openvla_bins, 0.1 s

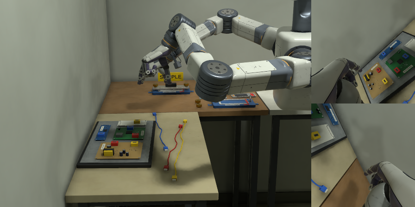R -9 -102 2024, -4 69 72, -99 4 -9, 65, tips 15 -8 124, 16 100 125, 6 43 74, -10 40 66, -21 39 59. L -6 -80 1602, 2 97 24, 99 1 -13, 65, tips 15 8 124, 16 -100 125, 6 -43 74, -10 -40 66, -21 -39 59. Base. Camera 678, -3 -95 -30

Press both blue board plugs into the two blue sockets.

128 131 129 130 128 128 158 128 130 128 127 125 129 128 128 128 128 128 128 128 128 128 129 134 130 122 127 127 158 128 126 128 128 131 129 128 128 128 128 128 128 128 128 128 128 128 128
